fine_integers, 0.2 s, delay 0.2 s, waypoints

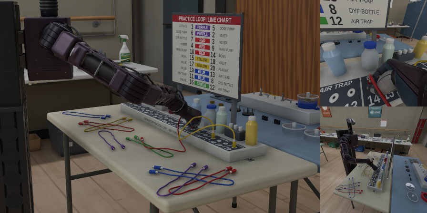R 587 -50 62, 17 58 -80, 93 -36 -6, 2, tips 12 28 104, 14 47 105, 6 38 53, -9 36 47, -18 35 42. Base. Camera 36 -1651 526, 24 94 -22, 97 -25 0
58721,-4995,6230,-21986,-14721,-6881,198,1190,2814,10437,1366,4737,10520,577,3807,5251,-854,3627,4654,-1835,3514,4222,0,0,0

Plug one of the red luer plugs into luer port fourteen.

58547,-4925,5568,-22006,-14718,-6827,0,1490,4514,9837,1666,3137,9820,575,3812,5248,-864,3646,4622,-1782,3434,4280,-16,7,-1
